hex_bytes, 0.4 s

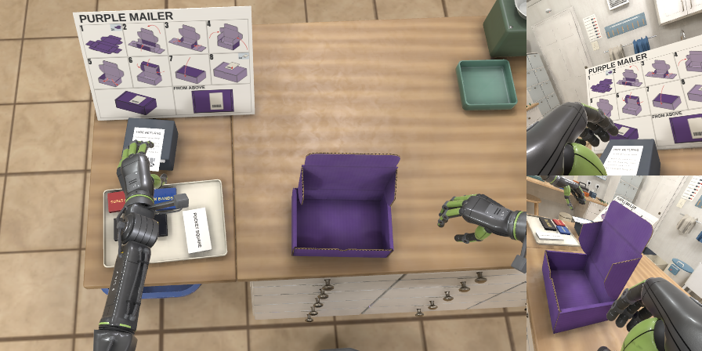R 417 1213 355, -35 94 -4, -70 -23 68, 32, tips 15 24 124, 21 70 125, 4 70 125, -13 71 122, -27 73 110. L -242 1219 516, 17 81 57, 43 46 -78, 63, tips 15 -8 124, 21 -86 126, 4 -86 125, -12 -86 121, -27 -89 109. Base. Camera 2286, 0 93 37, 100 0 0

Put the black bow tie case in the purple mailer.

800800800800800800AAC80080080080080080080080080080080080080080080048F9AB763599547892577800800800800800800800800800800800800800800800800800800
